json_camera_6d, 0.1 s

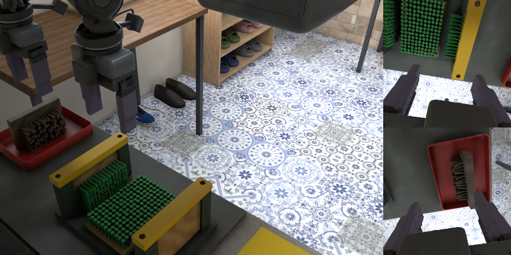R -317 -92 806, 0 80 60, -77 -38 51, 75. L -136 -22 683, 0 80 60, -77 -38 51, 75. Base. Camera 1488, -1 -80 -60
{"right": {"position": [-0.317, -0.092, 0.806], "rotation": [-0.633, 0.465, -0.619, -0.774, -0.376, 0.510], "gripper": 0.075}, "left": {"position": [-0.136, -0.022, 0.683], "rotation": [-0.633, 0.461, -0.621, -0.774, -0.379, 0.507], "gripper": 0.075}, "base": [0.000, 0.000, 0.000]}

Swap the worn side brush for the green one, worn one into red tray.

{"right": {"position": [-0.317, -0.092, 0.806], "rotation": [-0.633, 0.465, -0.619, -0.774, -0.376, 0.509], "gripper": 0.075}, "left": {"position": [-0.129, -0.029, 0.681], "rotation": [-0.633, 0.465, -0.619, -0.774, -0.378, 0.508], "gripper": 0.075}, "base": [0.000, 0.000, 0.000]}
